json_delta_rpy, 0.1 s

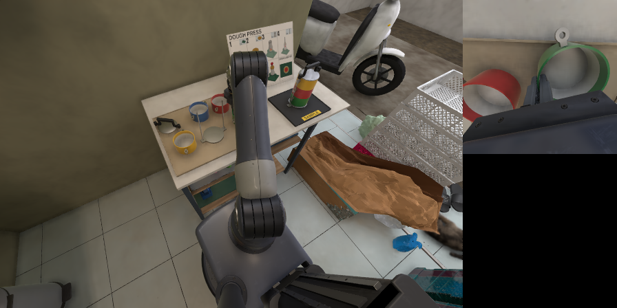R 601 -259 46, 0 0 -100, -96 -29 0, 4. Base. Camera 2 117 718, 46 -27 -84, -51 -86 0

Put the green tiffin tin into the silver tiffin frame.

{"arm": {"position": {"x": -0.1, "y": -0.3, "z": 4.4}, "grip": 0.00}}
